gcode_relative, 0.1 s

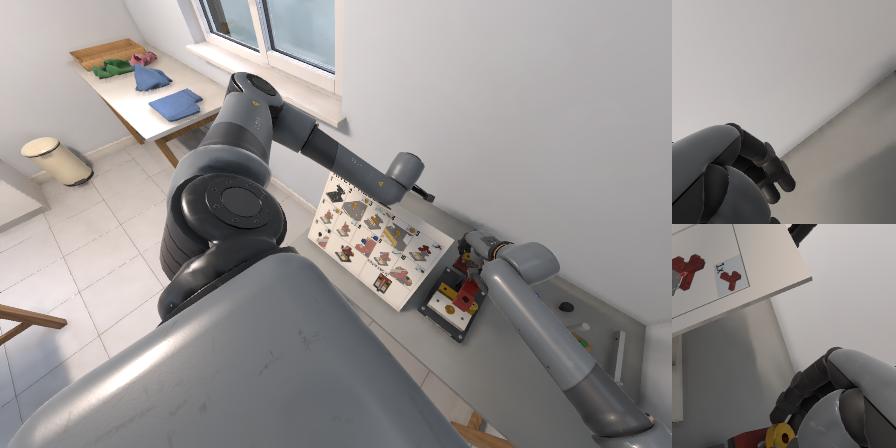R 584 40 941, 15 -7 -99, 59 80 4, 19, tips 17 28 123, 25 62 124, 6 64 125, -14 43 56. L 576 321 975, -7 18 -98, -94 -34 1, 35, tips 16 -21 124, 26 -72 125, 6 -73 125, -13 -40 67. Base. Head 50 55. Camera 96 56 1534, 37 44 -82, 77 -64 0

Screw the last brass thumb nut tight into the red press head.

T1 G91 G1 X0.2 Y-0.6 Z-1.2 A0.0 B0.0 C0.0 S4.1
T2 G91 G1 X0.0 Y0.0 Z0.0 A0.0 B0.0 C0.0 S34.4
